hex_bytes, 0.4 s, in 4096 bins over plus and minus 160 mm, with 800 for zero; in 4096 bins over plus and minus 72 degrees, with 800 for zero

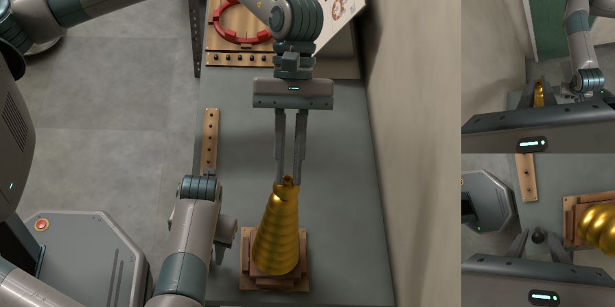R -55 1092 472, 0 100 0, 96 0 -29, 52. L 96 776 475, -3 71 -70, -100 0 4, 18. Base. Camera 1134, 0 83 56, 100 0 0

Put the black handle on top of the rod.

7FB800801800800800E0E8017FF808800800800EC8800800800
